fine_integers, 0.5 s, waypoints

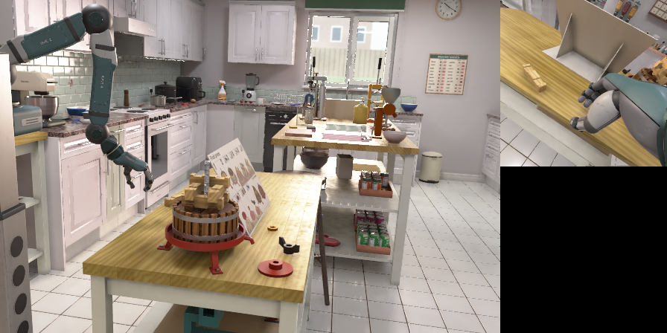R 237 -385 114, 31 -1 -95, -3 -100 0, 34, tips 15 22 124, 22 71 125, 4 72 125. Base. Camera -1267 -905 531, 97 8 -21, 9 -99 4
23690,-38546,11370,31019,-440,4885,3446,1509,2188,12390,2169,7106,12495,404,7162,12517,0,0,0

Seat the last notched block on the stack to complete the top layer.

23671,-38569,11363,31026,-416,4917,3532,1521,2179,12392,2230,7185,12500,426,7225,12530,12390,-1066,-1752
